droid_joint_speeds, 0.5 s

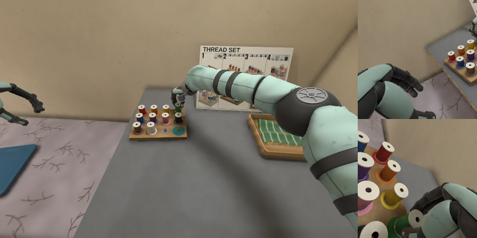R joints 110 29 -96 49 120 -47 16, 720 6 71, 1 3 -100, 79 62 3, 23, tips 12 21 104, 17 56 105, 4 57 105. L joints 67 122 -43 116 135 -57 43, 477 367 231, 0 -33 -94, -100 -3 1, 36, tips 13 -15 104, 18 -64 105, 3 -64 105. Torso joints 143. Base. Head 0 28. Camera 224 2 455, 73 0 -69, 0 -100 0

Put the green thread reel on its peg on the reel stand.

[-0.04, -0.02, 0.00, -0.01, -0.03, 0.05, -0.02, 0.90, 0.000, 0.000, 0.000, 0.000, 0.000, 0.000, 0.000, 0.000, 0.000, 0.00, 0.00, 0.00, 0.00, 0.00, 0.00, 0.00, 0.54, 0.000, 0.000, 0.000, 0.000, 0.000, 0.000, 0.000, 0.000, 0.000, 0.000, 0.000, 0.000, 0.000, 0.00, 0.00]
